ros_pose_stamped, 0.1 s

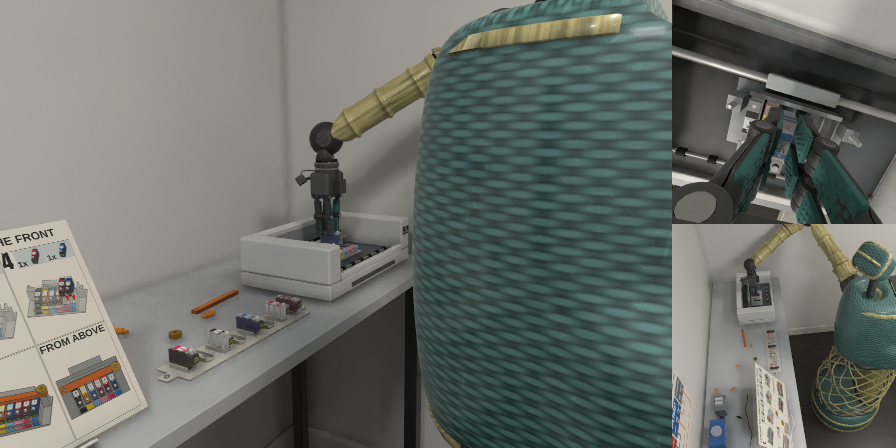R 701 -466 123, 0 1 -100, 6 -100 -1, 14. Base. Camera -109 667 409, 56 -81 -20, -82 -57 -2
pose: {position: {x: 0.7008, y: -0.4664, z: 0.1226}, orientation: {x: -1.000, y: -0.029, z: -0.002, w: 0.004}}
gripper: {position: 0.0136}
base: {forward: 0.0000, left: 0.0000, turn_left: 0.000}

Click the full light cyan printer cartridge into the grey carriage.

pose: {position: {x: 0.7004, y: -0.4662, z: 0.1170}, orientation: {x: -1.000, y: -0.029, z: -0.001, w: 0.004}}
gripper: {position: 0.0000}
